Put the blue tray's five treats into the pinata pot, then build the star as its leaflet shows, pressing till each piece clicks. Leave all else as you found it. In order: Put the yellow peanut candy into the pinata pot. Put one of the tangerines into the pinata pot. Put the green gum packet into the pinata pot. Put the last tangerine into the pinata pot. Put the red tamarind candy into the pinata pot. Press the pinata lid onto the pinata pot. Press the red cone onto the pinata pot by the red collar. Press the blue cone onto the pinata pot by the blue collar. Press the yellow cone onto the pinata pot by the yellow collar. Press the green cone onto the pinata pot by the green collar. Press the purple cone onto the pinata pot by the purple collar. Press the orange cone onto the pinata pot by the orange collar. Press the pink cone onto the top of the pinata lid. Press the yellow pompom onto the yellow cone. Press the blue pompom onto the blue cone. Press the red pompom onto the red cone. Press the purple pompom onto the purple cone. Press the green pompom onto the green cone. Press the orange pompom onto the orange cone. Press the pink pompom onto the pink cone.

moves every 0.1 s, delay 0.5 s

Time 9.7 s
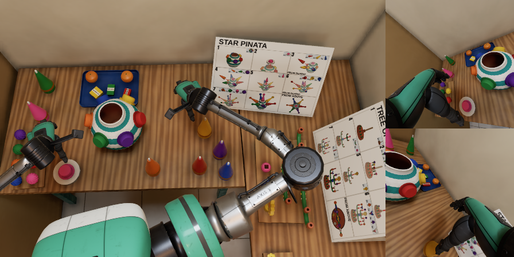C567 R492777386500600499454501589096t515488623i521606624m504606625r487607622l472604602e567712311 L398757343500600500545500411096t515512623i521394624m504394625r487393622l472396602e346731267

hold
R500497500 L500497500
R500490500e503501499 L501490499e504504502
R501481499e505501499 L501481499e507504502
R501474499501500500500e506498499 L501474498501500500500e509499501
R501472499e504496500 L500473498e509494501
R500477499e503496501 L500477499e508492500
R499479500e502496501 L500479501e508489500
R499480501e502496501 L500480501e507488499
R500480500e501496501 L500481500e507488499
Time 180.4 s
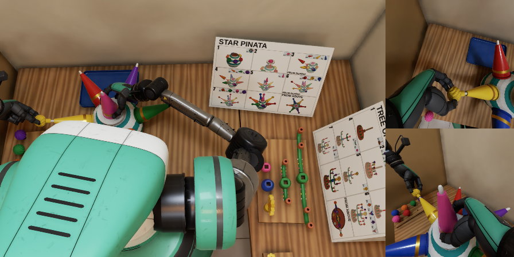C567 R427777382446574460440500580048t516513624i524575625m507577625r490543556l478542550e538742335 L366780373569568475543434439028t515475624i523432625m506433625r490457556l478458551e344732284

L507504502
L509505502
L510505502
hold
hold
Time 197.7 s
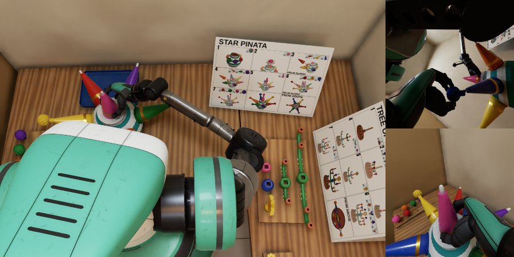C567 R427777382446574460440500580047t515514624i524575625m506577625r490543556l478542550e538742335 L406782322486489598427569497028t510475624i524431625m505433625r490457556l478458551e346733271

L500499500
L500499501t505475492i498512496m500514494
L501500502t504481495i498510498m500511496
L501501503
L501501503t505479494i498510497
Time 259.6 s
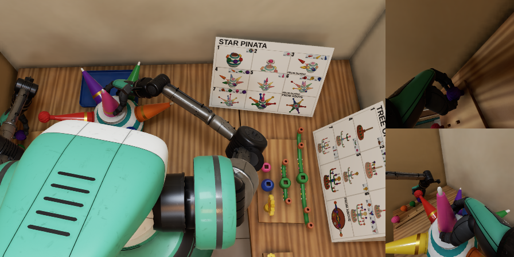C567 R428776384448574457436500577048t517514625i523577625m506578625r490541558l479540553e537741336 L334817375510588454598500521029t515475624i524431625m506432625r490460559l479460554e367736326

R498499501500479500500 Lr500498499
R498499501500480499500
R498499501500480499500
R498499500500482499500
R499499500500484500500e465476510
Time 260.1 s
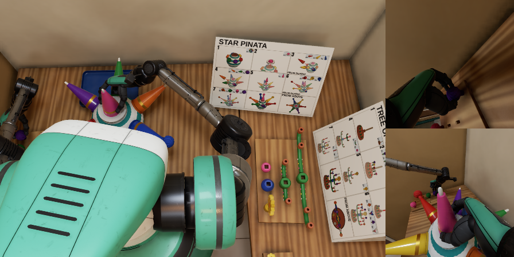C567 R428776385467575442413500550048t516515625i523577625m506578625r490542556l478541551e526737343 L334817375510588454598500521029t515475624i524431625m506431625r490458556l478458551e367736326

R499499499500487500500t498528493i500487498
R500499500500492499500
R501501500501499499500
R502504500501504500500e514504501
R502504499500504500500e514504501
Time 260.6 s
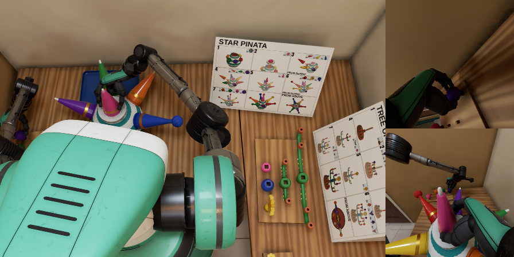C567 R428776385487574434402500518048t516515625i523577625m506578625r490543556l478542551e508729349 L334817375510588454598500521029t515475624i524431625m506431625r490457555l478458551e367736326

hold
hold
hold
hold
L500487501t503473491i498515496m500513495
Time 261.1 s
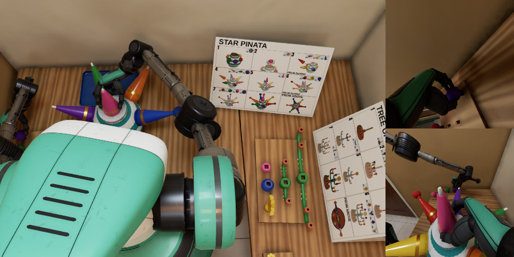C567 R428776385493575434401499510048t516515624i524577625m506578625r490543556l478542551e503724351 L334817375510588454598500521029t515475624i524431625m506431625r490457555l478458551e367736326

L501475502501501498500t503471490i498516495m500514494
L503470503502503492500
L506473504503506486500e477489485
L508476506503507483500e480488488
L508479508504508482500
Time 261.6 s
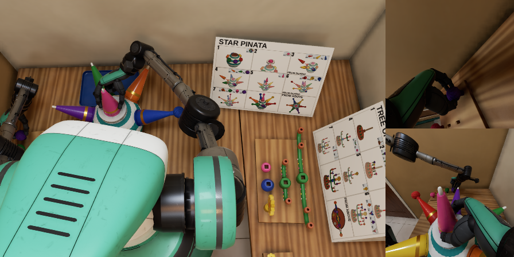C567 R428776385492574434401500512048t515515624i525578625m507579625r490543556l478542551e504724351 L334817375510588454598500521029t515475624i524431625m506431625r490457555l478458551e367736326

L509482508504508481500
L508482508504508481500
L508482507504508482500
L508482508505508482500
L509482508505508482500
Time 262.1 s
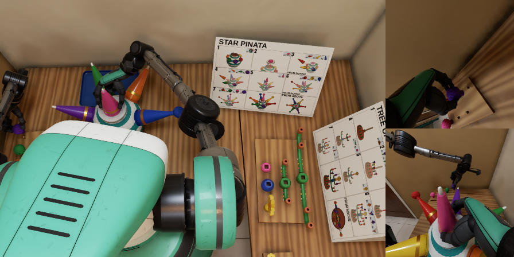C567 R428776385492574434401500512048t515515624i525578625m507579625r490543556l478542551e504724351 L337804376520588456598484514028t515475624i524431625m506432625r490457555l478458551e357732319

L509482508505508481500
Rt500527494i498486498m500488497 L509482508504508481500
L508483508504508482500
L509483508504508482500
L509482508505507482500
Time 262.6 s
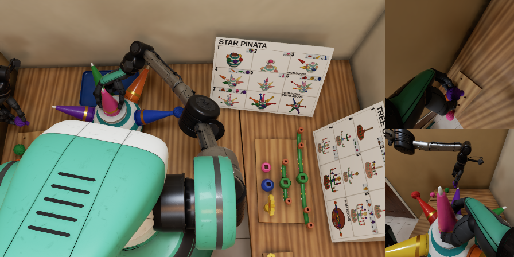C567 R428776385492574434401500512048t515515624i525578625m507579625r490543556l478542551e504724351 L342795380541581458589454498028t515475624i524431625m506432625r490457555l478458551e352729316

L509482508505507482500
L509483507504508482500
L512486507504508483500
L515490506504506486500
L518497504502504491500
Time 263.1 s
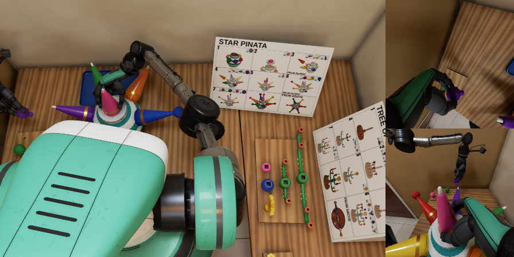C567 R428776385492574434401500512048t515515624i524578625m507579625r490543556l478542551e504724351 L347785384559568456568429482028t515475624i524431625m506432625r490457555l478458551e351727317

L519503501501502495500
L513504500
hold
hold
Lt504470489
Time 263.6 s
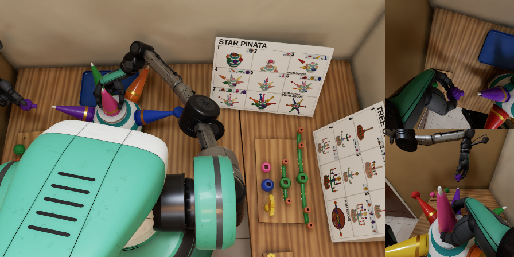C567 R428776385492574434401500511048t515515624i524578625m507579625r490543556l478542551e504724351 L354777387571552452541414469028t515475624i524431625m506432625r490457555l478458551e353725321

hold
hold
L507502503499501500500
L513505505499502501500
L515506504
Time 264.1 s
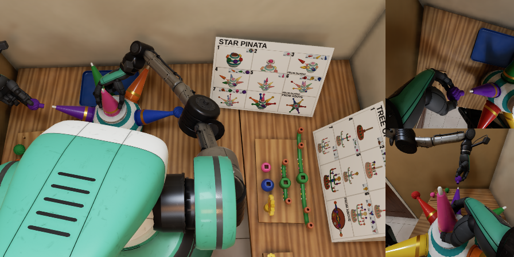C567 R428776385492574434401500511048t515515624i524578625m507579625r490543556l478542551e504724351 L359778388572549451537413467029t515475624i524431625m506432625r490457555l478458551e354727321

L513505502
L511505500
L510504500
L506503500
hold
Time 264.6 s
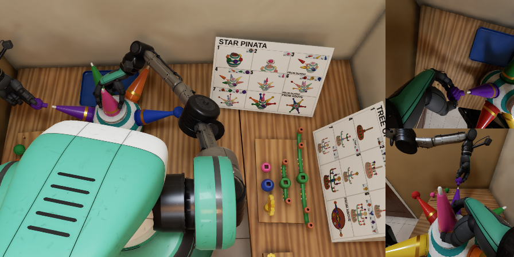C567 R428776385492574434401500511048t515515624i524578625m507579625r490543556l478542551e504724351 L362779389571549450537413467029t515475624i524431625m506432625r490457555l478458551e355728322

hold
hold
L504502500
Rt501527495m499487497 L508503500
L510504500
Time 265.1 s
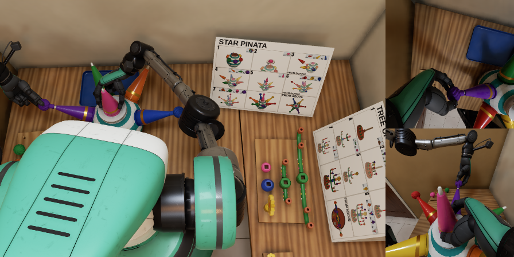C567 R428776385492574434401500511048t515515624i524578625m507579625r490543556l478542551e504724351 L367781389571549450537413467029t515475624i524431625m506432625r490457555l478458551e356730321

L510504500
L510504499
R501504499500501500500
hold
hold
R501501499 L504502499
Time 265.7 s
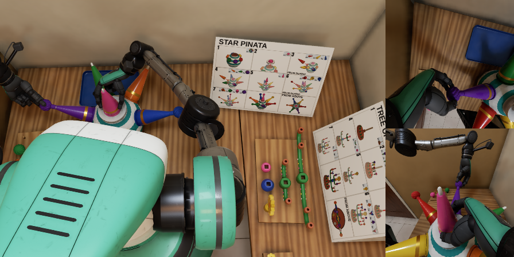C567 R427776385492574434401500511048t515514625i524577625m507578625r490543556l478542551e504724351 L368782389571550450537413467029t514476624i524432625m506431624r490457555l478458551e357730321

R501498499t501521496i499491499m499492498 L501500500t504476493i499512497m500510497
R501498500t500507499i500497499m500497499 L500500500t501492498i499504499m500504499
Rt501499500i501500500m501500500 L499499500t499500500i500499500m500499500
Rt501498500i500501500m501500500 Lt499501500i500499500m500499500
Rt501498500i500501500m500501500 Lt500501500i500498500m500498500
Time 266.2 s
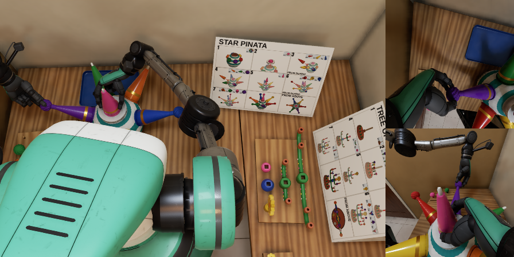C567 R427776385492574434401500512048t515514625i524577625m507578625r490543556l478542551e504724351 L368782389571549450537413467029t513476624i523432625m506432624r490457555l478458551e357731321

Rt500498500i500502500m500501500 Lt500501500i500498500m500498500
Rt500495500i500506500m500505500r500499501l500499501 L498499500t500506500i500494500m500494500r500501501l500501501
Rt500492500i500509500m500509500r500499502 L491494505500500501500t501505500r500501502
Rt500494500m499507500r500498506l501498505 L483488509499499502500t501502500i500498500m500497500r500502506l500501504
R500500500500504500500t500497500m499503500r500499504l501499503 L478486505498496506500t501501500i500499500m500499500r500501504l501501504
R501500500500508500500i499501500r500499507l501499506 L477488496496493510500i500498500m500498500r500501506l501501506
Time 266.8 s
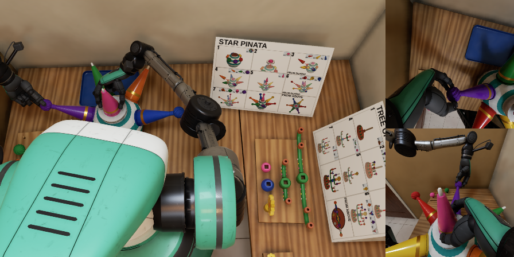C567 R428775385492574434401500512053t515512625i524579625m507581625r490543556l478542551e505724351 L368781389571549450537413467034t514479624i524430625m506430625r490457555l478458551e357730321

R502500500500512500500 L480491487495491514500r500501505
R502500499500515500500l500499504 L485493482494490515500t500502500i500498500r500501504l500501504
R502500499500518500500 L486495479494489516500t500501500r500500502l500500502e484497479
R502500499500520501500t500501500r500500501 L486497480494489516500t500502500i500499500m500499500r500500501e483492481
R502500500500520501500 L487500481494489516500e485490484
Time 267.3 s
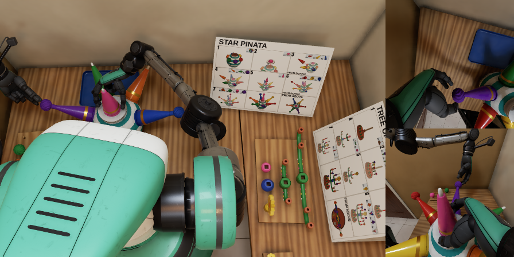C567 R428775385491574434401500514069t515505625i524588625m506589625r490541561l479540555e506725351 L362778391571551451541414469044t515483624i524424625m506424625r490459560l478460554e357727325

R502500500500520500500 L487503482494490516500i500499500e487489487
R502499500500520500500 L487506482493490516500e490492489
R502500499500520501500 L487509482493489515500e493496491
R502500499500519501500 L488513482494489515500
R501499499500519500500e521497494 L489516483494489516500
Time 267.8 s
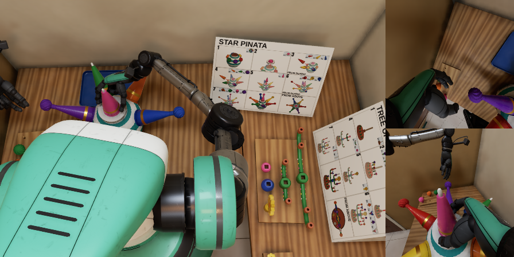C567 R428775385474575439408500540069t515504625i523589625m506589625r490540566l478539560e522731347 L353775383563565458566426487048t515485624i524422625m506422625r490460566l478461560e349725316

R501500498500519500500 L490520484494490516500
R501500499500519500500 L490523485494489516500
R501501498500518501500 L489525484494489516500
R501500498500516501500 L489525485494489516500
R501499499500513500500 L490525485494490516500
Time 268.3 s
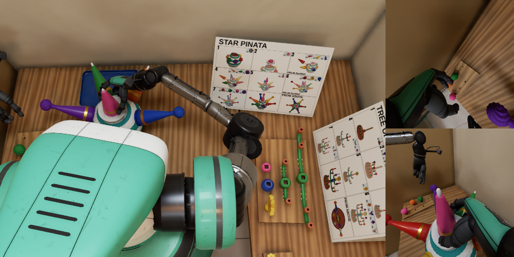C567 R428775385454574452428500569069t515505625i523589625m506589625r490540566l478539560e536734342 L346779375552576461584447508049t515486624i524421625m506421625r490460566l478461560e344722310

R500499500500509500500 L491525486494490515500
R500500500500505500500 L492522487495491514500
L493518489495493512500
L495513492497495509500
L497508495498496506500
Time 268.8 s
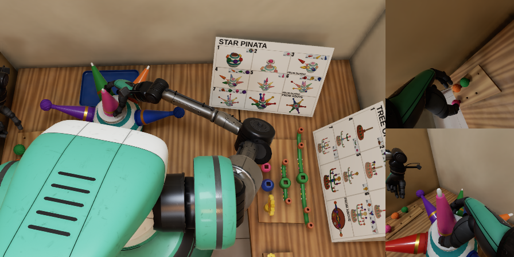C567 R428775385441574469453500588069t515505625i523589625m506589625r490540566l478539560e543735338 L340791367536585461592474529049t515486624i524421625m506421625r490460566l478461560e346725309

L498504498
hold
hold
hold
hold
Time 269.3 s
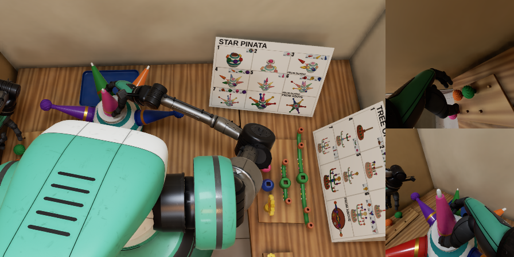C567 R428775386438574474461500592069t515505625i523589625m506589625r490540566l478539560e544738336 L335802361523588458590498544049t515486624i524421625m506421625r490460566l478461560e350730311

R501500497 L501509500
R501500495t500502500i500498500m500497500 L502518500
R501501496t500504500i500495500m500495500 L502526500
Rt500504500m500495500 L501528500t500497500i500503500m500502500
R501500500t500504500i500495500m500495500 L501524500t500495500i500505500m500504500
Rt500504500i500495500m500495500 L501517500t500495500i500505500
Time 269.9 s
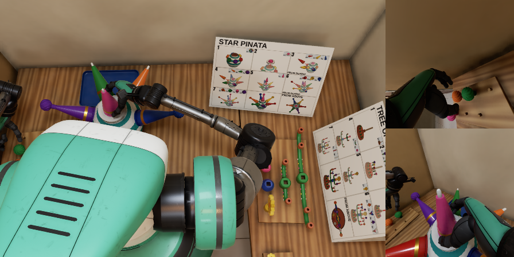C567 R428775386438574474461500592069t515505625i523589625m506589625r490540566l478539560e544738336 L335803360521588458589500545049t515486624i524421625m506421625r490460566l478461560e351731312

Rt500504500i500495500m500495500 L500508500t500496500i500505500m500504500
Rt500504500i500495500m500495500 L500503500t500496500i500505500m500504500
R500500499t500504500i500495500m500501500 Lt500496500i500504500m500504500
Rt500499500i501500500m500501500 Lt500496500i500504500m500504500
Rt500509499i500496499m500494498r500500499l501501499 Lt500501500i499500500m500504501
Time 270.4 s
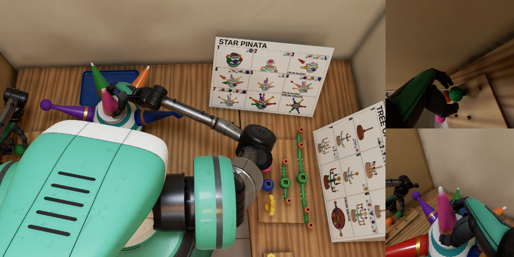C567 R429776384438574474461500592058t515510625i523583625m506582625r490540566l478539560e544738335 L335815360522588458589500546043t515482624i524425625m506424625r490460566l478461560e356735315

Rt501519497i499491498m500489497r500500497l501500497 Li500499500m500501501
R500499500500498500500t502526495i499486498m500486497l501500497 Lt501490498i499505499m500502499r500500499l501500499
R500499500500495500500r500500497e501491507 Lt502481496i499509498m500506497r500500497l501500497
R500499501500492500500t502525495i499485498m500485497r500500497l501500497 Lt501484496
R500499501500489500500 Lt501483496i499509498m500507497r500500497l501500497
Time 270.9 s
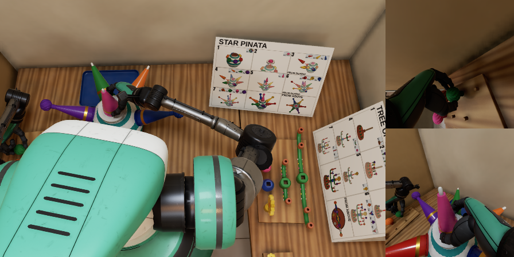C567 R429776384438574474461500592053t515513625i524579626m506581626r490540566l478539560e544738335 L336817360521588458589500545033t515478625i524430625m506430625r490460566l478461560e358736316

R499499501499485500500t500526494m500487497r500500497l500500498 Lt501484496r500500497
R499499501499482500500t498527494r500500497l500500498 Li499510498m500507498l500500498
R499498502500481500500 Lr500500497l500500498
R499498502500480500500
R498499501499480499500i499488498m500489498r500501498l500501499 Li499509498r500499497l500499498
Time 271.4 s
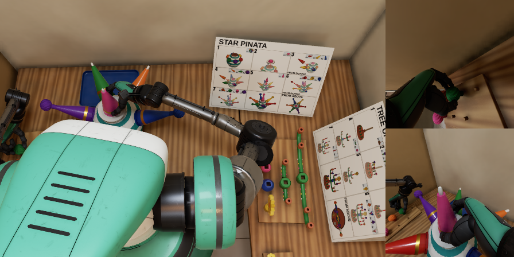C567 R429776385441574470454500589048t517515625i524578625m506578625r490540561l479539555e544735337 L336817360521588458589500545030t515476624i524430625m506431625r490460563l479461557e358736316

R498499501499479500500
R498499501500479500500
R498499501500480500500t497527494r499501499l500501499 Lt502484496r499499499l500499498
R498499501500480499500
R498499501500480499500
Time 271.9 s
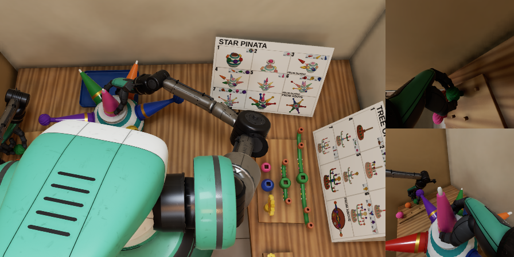C567 R428776385452574453430500571048t518514625i524577625m506577624r491540558l479539553e540731343 L336817360521588458589500545030t514476624i524431625m506431625r490460559l479461554e358736316

R498499501500480500500r500502499l500501499 Lr500499499
R498499500500480500500
R498499500500482499500
R498499500500484499500
R499499500500488500500
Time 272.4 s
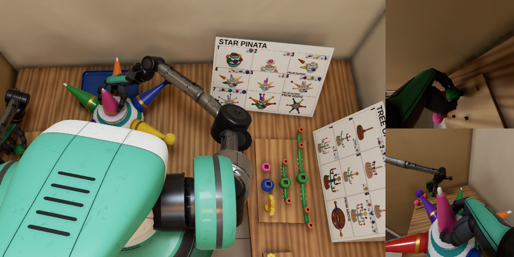C567 R428776385471574439410500543048t517514625i524577625m506577625r490542556l478541551e526731347 L336817360521588458589500545030t515476624i524431625m506431625r490459557l478459551e358736316

R499499499500492500500e479487503
R501501500500499499500
R501504500500504499500
R502504499500505500500
hold
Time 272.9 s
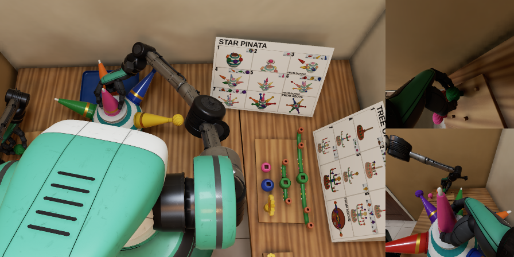C567 R428776385490574434401499514048t516514625i524577625m506577625r490543556l478542550e508725351 L336817360521588458589500545030t515476624i524431625m506431625r490458556l478459551e358736316

hold
hold
hold
L500487501501500499500t503482495i499511497r500499499
L501475503501502498500t503481495m500508498
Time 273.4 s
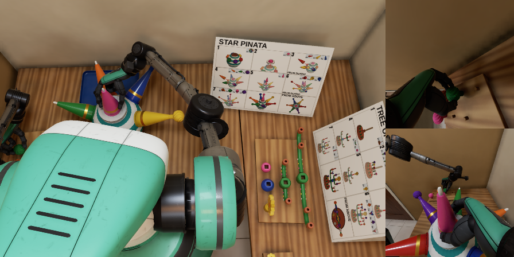C567 R428776385489574434401499516048t515515625i525577625m506578625r490543556l478542550e507723352 L336817360521588458589500545030t515476624i524431625m506431625r490458556l478459551e358736316

L504468510502505493500t502480495i498512497
L509470516503508488500t503477494i498513497m500510497
L510472521505510485500t503474492i498514496m499511496
L511475522506511484500t503478493i498513496m499509496l500499500
L510477522506511484500t502481495i498512497m500508498
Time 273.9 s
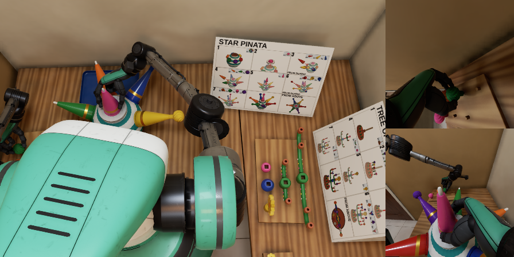C567 R428776385489574434401499515048t515514625i525577625m506578625r490543556l478542550e507724352 L336814360522588459589499545030t515476624i524431625m506431625r490457556l478459551e357735316

L510479521505511484500m500507498
L510480520505511484500e496490505
L509482519506512484500
L508483518506512484500t502479494m500509497
L507484516506511484500
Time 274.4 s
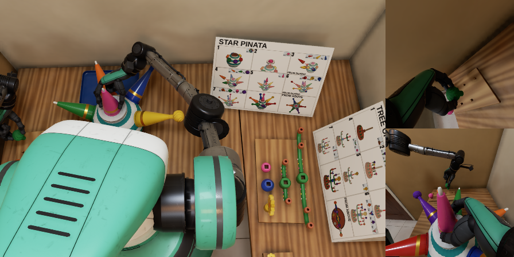C567 R428776385489574434401499515048t515515624i525577625m506578625r490543556l478542550e507724352 L341800369534585461593476530029t515475624i524431625m505431625r490457556l478458551e351730313

L507486515506511484500
L506487514506511484500t502481495m500508498
L507488514505511483500
L506488514506511484500
L506488514506511484500
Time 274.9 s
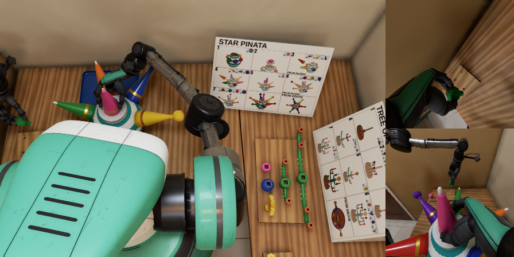C567 R428776385489574434401499516048t515515624i525577625m506578625r490543556l478542550e508724352 L346790379549577459586449508029t515475624i523431625m506431625r490457556l478458551e349726316

L506488513506511484500
L506488513506511484500
L507488513506511485500
L509490513505510486500
L513493511505509487500
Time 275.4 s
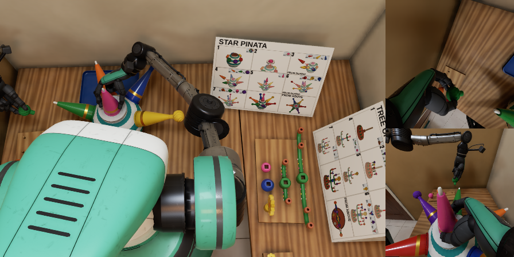C567 R428776385489574434401499515048t515514625i525577625m506578625r490543556l478542550e508724352 L350783386561566456568428486029t515475624i523431625m506431625r490457556l478458551e351724319

L517499506503506492500
L518504502502503496500m500508497
L513505499
hold
L500500500
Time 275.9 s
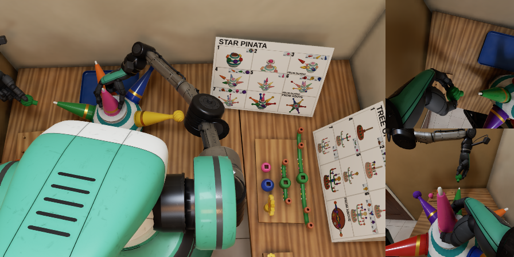C567 R428776385489574434401499516048t515515624i525577625m506578625r490543556l478542550e508724352 L354777392568552449541415468029t515475624i523431625m506431625r490457556l478458551e355721327

hold
hold
Rt500527494i497487498
hold
hold
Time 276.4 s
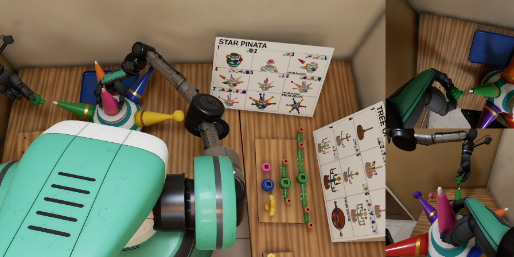C567 R428776385489574434401499516048t515515624i525577625m506578625r490543556l478542550e508724352 L360778393569550447535413464030t515476624i523431625m506431625r490457556l478458551e357723328

L506503502500499499500
L511505504501497498500
L514506504501497498500
L512506502500498498500
L511505501
L509505499
L506503499
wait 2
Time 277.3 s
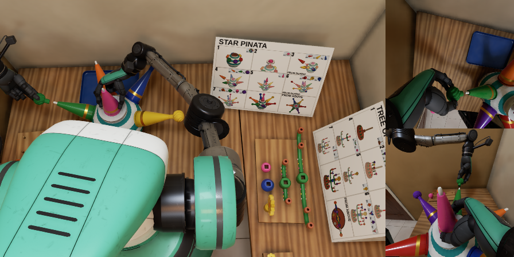C567 R428776385489574434401499515048t515515624i524577625m506578625r490543556l478542550e508724352 L363779394571549449534413465030t515476624i523431625m506431625r490457556l478458551e358725327

hold
L504501500
L508503499
L509504499
L509504499
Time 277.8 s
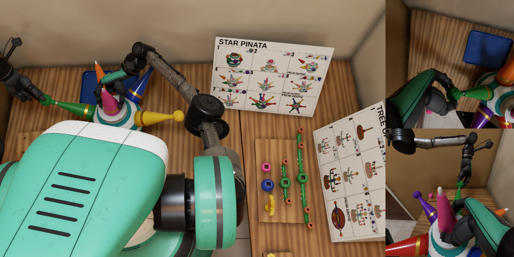C567 R428776385489574434401499515048t515515624i524577625m506578625r490543556l478542550e508724352 L367781394572548450534413465030t515476624i524431625m506431625r490457556l478458551e358726327

L509504499t503477493i499513496
L508504499t505474492i499515496m500510497
Lt505471490i498516495m500511496
hold
hold
R501501499 L504502500t506471490
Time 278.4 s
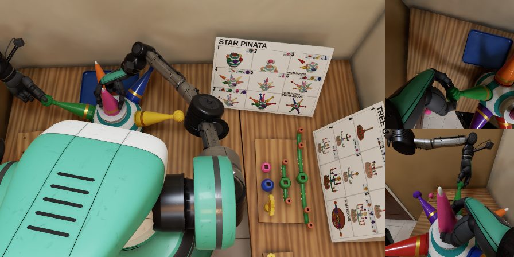C567 R428776385489574434401499515048t515514624i524577625m506578625r490543556l478542550e508724352 L369782393572548450534413465030t513476624i523431625m506431625r490457556l478458551e358727326

R501499499t500521497i499491499m500492499e503497502 L501500500t504478494i499512497m500508498
R501498500t500507500i500497500m500497500 L500500500t501492498i500504499m500503499
R501499500t501499500i500501500m501500500 L500499500t499500500i500499500m500499500
Rt501498500m500500499 Lt499501500i500499500m500499500
Rt501498500i500501500m500501500 Lt500501500i500498500m500498500
Rt500498500i500502500m500501500 Lt500501500i500498500m500498500
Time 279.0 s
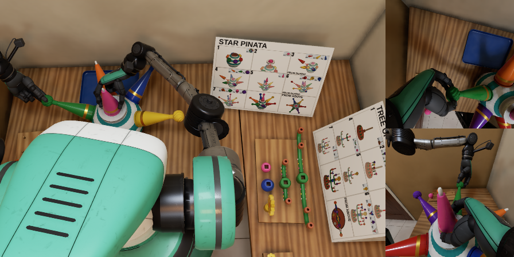C567 R428776385489574434401499515048t515514624i523577625m506578625r490543556l478542550e508724352 L369782394572548450534413465029t513476624i523432625m506432625r490457556l478458551e358727326

Rt500495500i500505500m500505500r500499501l500499501 L498499500t500505500i500494500m500494500r500501501l500501501
Rt500492500i500509500m500510500r500499502l501497503 L488495500500500501500t501505500r500501502l501503503
Rt500494500m500508500r500498506l500499504 L478491500500499502500t501502500i500498500m500497500r500502506l500501504
R500500500500504500500m500503500r500499504l500499503 L474491495498496507500t501501500i500498500m500498500r500501504l501502504
R500500500500508500500r500499507l501500505 L476494489496492511500t501501500m501498500r500503504l501501505
R502500500500513500500r500499505 L481498483494490515500r500502503
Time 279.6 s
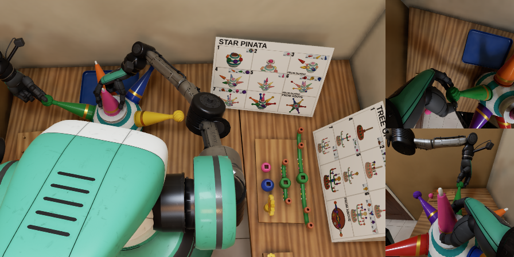C567 R428775385489574434401500516055t515511625i524580626m506581625r490543556l478542550e508723352 L369782394572548450534412465036t513479624i524428625m506429625r490457556l478458551e358727326

R502499500500516500500t500501500r500499503l501500504 L486499482493490516500t501502500i500498500m500498500r500501503l500499503
R503499499500519500500r500500501l500500502 L489501481493490516500l500500502
R502499500500520501500r500500501 L489502481493489516500r500499502e486496482
R502500500500520501500 L489504480493489516500
R501500500500520500500 L489505480494489516500
